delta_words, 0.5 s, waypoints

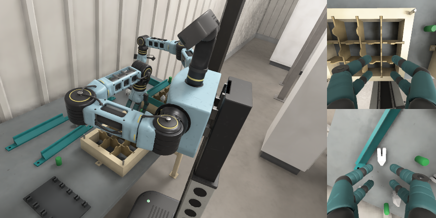R -49 675 1365, 0 100 0, 3 0 -100, 32, tips 19 -24 131, 19 24 131, -19 24 131, -19 -24 131. L -24 609 802, 0 100 0, 55 0 84, 38, tips 19 27 131, 19 -27 131, -19 -27 131, -19 27 131. Base. Camera 760, 10 57 81, 99 -17 0

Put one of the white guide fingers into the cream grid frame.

R down 59 near 1 tipaway 0 close 1i500500500m500500500r500500500 L right 0 open 1t500500500i500500500m500500500r500500500 B500500500
